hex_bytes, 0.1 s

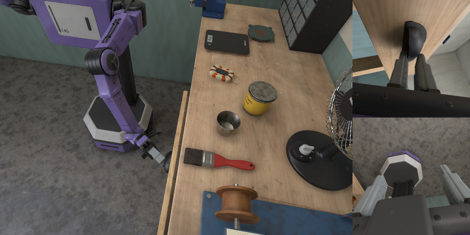R -660 449 514, 0 100 0, -99 0 16, 94. L -16 719 318, 63 -29 -72, -36 -93 6, 16. Camera 1476, 4 81 59, 100 -5 0

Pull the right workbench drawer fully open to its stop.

8057F78008008007FE00075D86F723800802801FFF
